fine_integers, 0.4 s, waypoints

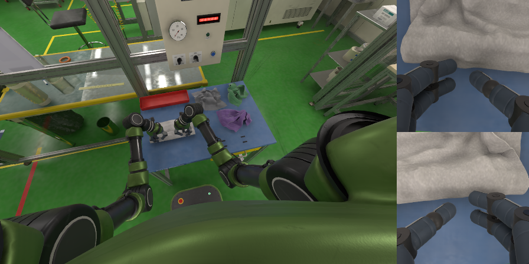R 502 -17 862, 0 0 -100, 0 -100 0, 14, tips 0 -16 145, 12 15 147, -12 15 147. L 503 135 861, -1 0 -100, 0 -100 0, 14, tips 0 16 145, 12 -15 146, -12 -15 147. Base. Camera 96 -14 1634, 45 -11 -88, -23 -97 0
50161,-1723,86151,-31384,-28,-77,1377,0,-1604,14537,1152,1476,14656,-1152,1488,14690,50293,13542,86149,-31411,0,79,1351,0,1578,14541,1151,-1485,14643,-1151,-1481,14672,0,0,0

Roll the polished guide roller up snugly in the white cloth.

50151,-1704,85758,-31383,-25,-75,1397,0,-1652,14619,1151,1452,14679,-1151,1490,14712,50265,13530,85861,-31409,-2,73,1361,0,1651,14579,1152,-1452,14655,-1151,-1475,14610,3,-2,1
